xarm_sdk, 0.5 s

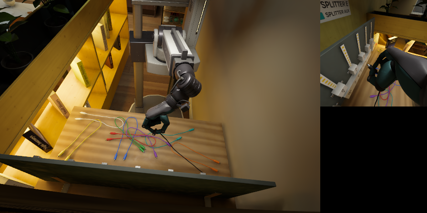R 633 -145 325, 53 -6 -84, -20 -98 -6, 0, tips 19 36 105, 19 56 103, 7 32 69, -8 28 64, -17 31 56. Base. Camera 907 -211 899, -57 15 -81, 12 99 9
arm.set_servo_cartesian([633.0, -144.7, 324.7, -176.2, -32.1, -13.8])
arm.set_gripper_position(0)
arm.move_thumb(19.4, 36.3, 105.4)
arm.move_index(19.4, 56.3, 102.8)
arm.move_middle(6.9, 32.3, 69.2)
arm.move_ring(-7.7, 28.3, 63.6)
arm.move_little(-17.1, 31.0, 56.0)
base.move(0.0, 0.0, 0.0)

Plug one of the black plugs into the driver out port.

arm.set_servo_cartesian([611.2, -214.9, 376.8, -179.7, -34.0, -11.2])
arm.set_gripper_position(4)
arm.move_thumb(20.4, 54.2, 91.4)
arm.move_index(23.3, 41.3, 91.8)
arm.move_middle(6.8, 32.3, 69.1)
arm.move_ring(-8.1, 28.5, 62.9)
arm.move_little(-16.0, 31.1, 56.1)
